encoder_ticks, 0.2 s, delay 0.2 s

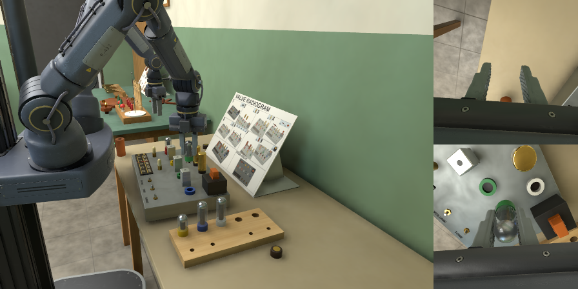R joints -10 44 14 108 -42 45 -13, 419 -65 155, 0 0 -100, 93 -37 0, 26. L joints 35 20 0 114 -27 38 8, 342 421 162, 0 0 -100, 39 -92 0, 39. Torso joints 585. Base. Camera 292 -1012 538, 21 91 -35, 97 -22 1
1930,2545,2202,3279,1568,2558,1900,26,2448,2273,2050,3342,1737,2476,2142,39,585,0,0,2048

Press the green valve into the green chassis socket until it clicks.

1875,2623,2168,3305,1509,2474,2011,17,2448,2273,2051,3342,1738,2476,2142,39,585,0,0,2048
